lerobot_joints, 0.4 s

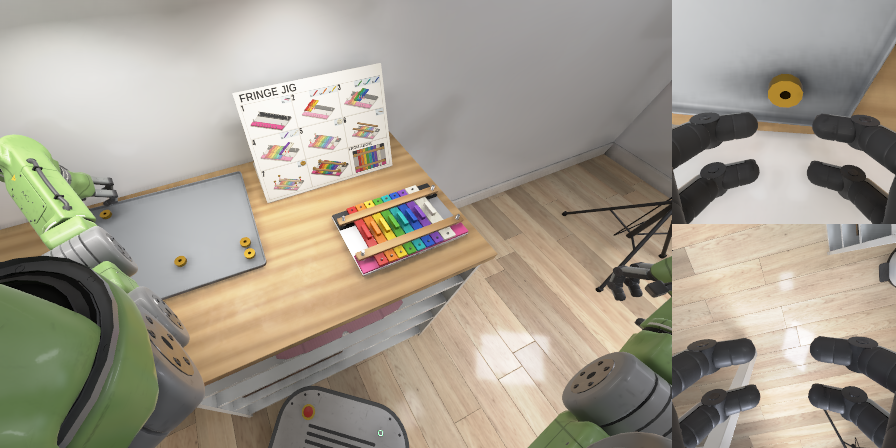R joints 40 -4 96 23 113 156 48, 423 -483 119, 0 0 -100, 91 42 -1, 34, tips 18 -25 130, 18 24 130, -18 24 130, -18 -25 131. L joints 60 41 31 31 37 -95 -80, 449 778 51, 31 27 -91, -66 75 0, 34, tips 18 25 131, 18 -25 130, -18 -25 131, -18 24 131. Torso joints 611. Base. Camera 104 20 648, 58 14 -81, 24 -97 0
{"right_j1.pos": 40.0, "right_j2.pos": -3.9, "right_j3.pos": 96.0, "right_j4.pos": 23.5, "right_j5.pos": 113.2, "right_j6.pos": 155.6, "right_j7.pos": 48.2, "right_grip.pos": 27, "right_thumb_x.pos": 18.4, "right_thumb_y.pos": -25.3, "right_thumb_z.pos": 130.4, "right_index_x.pos": 18.4, "right_index_y.pos": 24.5, "right_index_z.pos": 130.5, "right_middle_x.pos": -18.4, "right_middle_y.pos": 24.5, "right_middle_z.pos": 130.5, "right_ring_x.pos": -18.4, "right_ring_y.pos": -25.1, "right_ring_z.pos": 130.8, "left_j1.pos": 60.5, "left_j2.pos": 40.8, "left_j3.pos": 30.6, "left_j4.pos": 31.3, "left_j5.pos": 36.6, "left_j6.pos": -95.2, "left_j7.pos": -80.1, "left_grip.pos": 27, "left_thumb_x.pos": 18.5, "left_thumb_y.pos": 25.3, "left_thumb_z.pos": 130.9, "left_index_x.pos": 18.4, "left_index_y.pos": -24.6, "left_index_z.pos": 130.5, "left_middle_x.pos": -18.4, "left_middle_y.pos": -24.7, "left_middle_z.pos": 130.7, "left_ring_x.pos": -18.4, "left_ring_y.pos": 24.5, "left_ring_z.pos": 130.5, "t1.pos": 610.6, "forward.pos": 0.0, "left.pos": 0.0, "turn_left.pos": 0.0}

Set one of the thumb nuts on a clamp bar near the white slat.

{"right_j1.pos": 40.0, "right_j2.pos": -4.0, "right_j3.pos": 96.0, "right_j4.pos": 23.5, "right_j5.pos": 113.2, "right_j6.pos": 155.6, "right_j7.pos": 48.2, "right_grip.pos": 27, "right_thumb_x.pos": 18.4, "right_thumb_y.pos": -24.7, "right_thumb_z.pos": 129.9, "right_index_x.pos": 18.4, "right_index_y.pos": 24.7, "right_index_z.pos": 130.6, "right_middle_x.pos": -18.4, "right_middle_y.pos": 24.7, "right_middle_z.pos": 130.6, "right_ring_x.pos": -18.4, "right_ring_y.pos": -25.4, "right_ring_z.pos": 130.9, "left_j1.pos": 60.7, "left_j2.pos": 41.5, "left_j3.pos": 29.6, "left_j4.pos": 31.1, "left_j5.pos": 36.3, "left_j6.pos": -93.9, "left_j7.pos": -81.1, "left_grip.pos": 27, "left_thumb_x.pos": 18.5, "left_thumb_y.pos": 25.3, "left_thumb_z.pos": 130.9, "left_index_x.pos": 18.4, "left_index_y.pos": -24.6, "left_index_z.pos": 130.7, "left_middle_x.pos": -18.4, "left_middle_y.pos": -25.0, "left_middle_z.pos": 130.8, "left_ring_x.pos": -18.4, "left_ring_y.pos": 24.7, "left_ring_z.pos": 130.6, "t1.pos": 610.6, "forward.pos": 0.0, "left.pos": 0.0, "turn_left.pos": 0.0}
